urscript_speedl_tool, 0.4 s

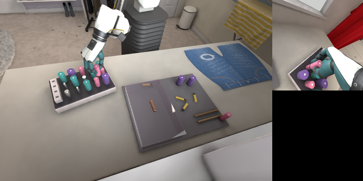R -152 440 423, 0 100 1, -64 1 -76, 17, tips 16 29 124, 24 61 125, 6 62 125, -10 42 56, -22 42 51. Base. Camera 621, 6 82 57, 100 -8 0

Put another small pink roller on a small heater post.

speedl(in_tool([-0.154, 0.175, -0.003, -0.01, 0.01, -0.49]), a=5)
rq_move(250)
set_thumb([0.000, 0.012, -0.005])
set_index([-0.001, -0.005, -0.003])
set_middle([0.002, -0.003, 0.000])
set_ring([0.001, 0.004, -0.002])
set_little([0.000, 0.000, 0.000])
set_base([0.000, 0.000, 0.000])
